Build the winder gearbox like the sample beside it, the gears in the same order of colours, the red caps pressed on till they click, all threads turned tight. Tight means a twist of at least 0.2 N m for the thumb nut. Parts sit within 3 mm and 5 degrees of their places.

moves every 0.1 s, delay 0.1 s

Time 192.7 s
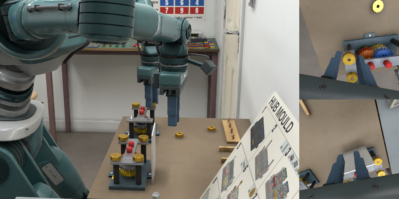C517 R517585493500600500476500403021e487515427 L505600581499600499477499403033e490519651

L500500500500441500500e499502502
L500500500500441500500
L500500500500442500500
L500501500500441500500
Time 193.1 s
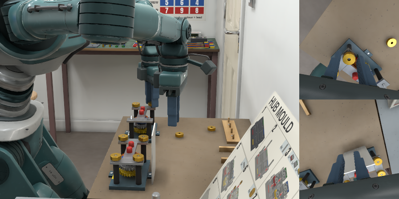C517 R517585493500600500476500403021e486515427 L505600581499600500562500421033e489521651

L500500500500441500500e499504502
L500500500500441500500
L501500500500442500500
L500500500500442500500
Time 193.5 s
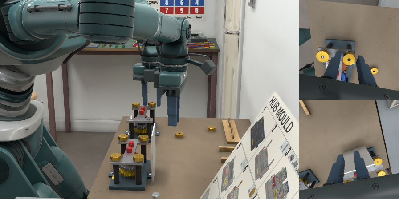C517 R517585493500600500476500403021e486515427 L505600581499600500600501499033e489524652

L500500500500441500500e499504501
L500500500500442500500
L500501500500442500500
L500501500500442500500e499505501
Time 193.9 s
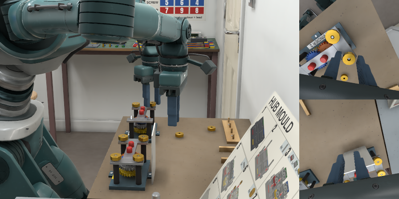C517 R517585493500600500476500403021e487514427 L505600581499600499563501578033e488526653

L500500500500442500500
L499499500500442500500
L499500500500441500500
L500500500500442500500e499505500
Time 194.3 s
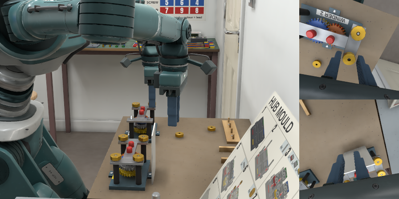C517 R517585493500600500476500403021e486515427 L505600581499600499479500598033e487529653

L501500500500442500500
L501500500500442500500
L500501500500441500500e498506502
L500500500500446500467
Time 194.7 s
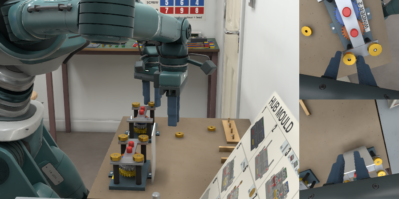C517 R517585493500600500476500403021e486515427 L505600581500600499410500544033e487532654

L499500500500467500500
hold
L500500500500498500500
hold
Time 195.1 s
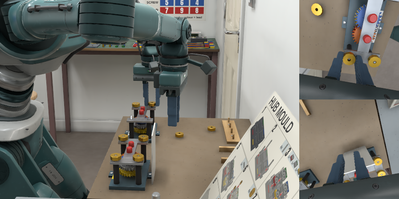C517 R517585493500600500476500403021e486515427 L505600581500600499401500516025e486533654

hold
L500500500500525500500
L500500500500549500500
L500500500500557500500e502491500
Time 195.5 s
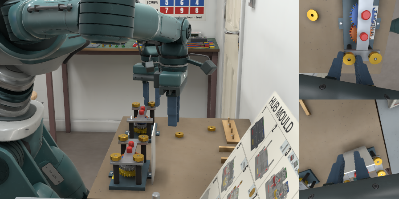C517 R517585493500600500476500403021e486515427 L505600581500600499414500550025e486532654

L500500500500557500500
L500500500500557500500
L500500500500558500500e502493499
L500500500500558500500
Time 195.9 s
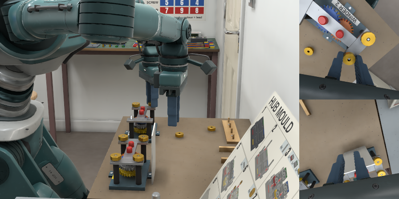C517 R517585493500600500476500403021e486515427 L505600581499600499472501596025e487530654

L500500500500558500500
L500500500500558499500e502493498
L500500500500558499500
L500500500500558500500
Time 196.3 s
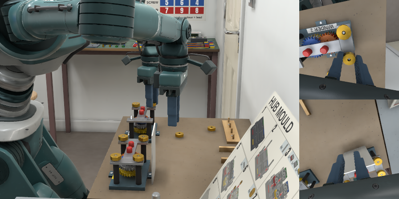C517 R517585493500600500476500403021e486515427 L505600581500600499557501582025e488527653

L500500500500558500500e502493498
L500500500500557500500
L500500500500557500500
L500500500500558499500
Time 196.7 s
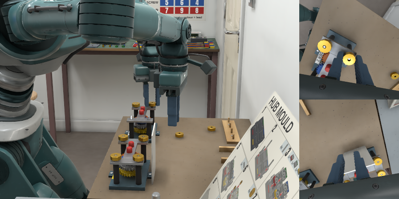C517 R517585493500600500476500403021e486515427 L505600581499600499600501498025e489524652

L500500500500558499500e502493499
L500500500500557500500
L500500500500557500500
L500500500500557500500e502493497
